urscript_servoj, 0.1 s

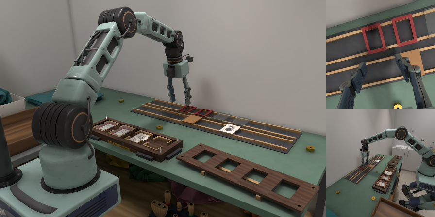R joints -17 49 -10 61 7 60 8, 703 126 84, 19 0 -98, 0 -100 0, 70. Torso joints 258. Base. Camera -336 -601 512, 73 58 -35, 61 -79 -3
servoj([-0.2911, 0.8541, -0.1807, 1.0684, 0.1207, 1.0445, 0.1335])
rq_move(125)
set_torso([0.258])
set_base([0.000, 0.000, 0.0000])

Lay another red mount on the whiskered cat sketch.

servoj([-0.2586, 1.0140, -0.1739, 0.7913, 0.1258, 1.1331, 0.1413])
